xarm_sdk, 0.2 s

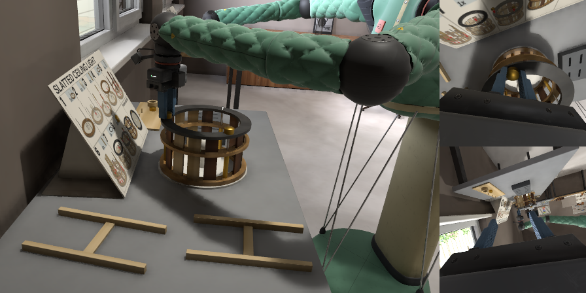R 702 -524 973, 15 89 -42, -99 17 1, 66. L 832 246 919, -1 0 -100, -55 -84 0, 25. Camera 791 1214 1259, -10 -91 -41, -99 8 8
right.set_servo_cartesian([701.9, -523.9, 972.8, 179.0, 64.9, -100.7])
right.set_gripper_position(513)
left.set_servo_cartesian([832.1, 246.0, 918.8, 179.8, 0.3, -33.2])
left.set_gripper_position(192)

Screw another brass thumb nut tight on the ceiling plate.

right.set_servo_cartesian([701.9, -523.9, 972.7, 179.0, 64.9, -100.7])
left.set_servo_cartesian([832.0, 245.7, 919.4, 179.8, 0.4, -33.2])
left.set_gripper_position(269)
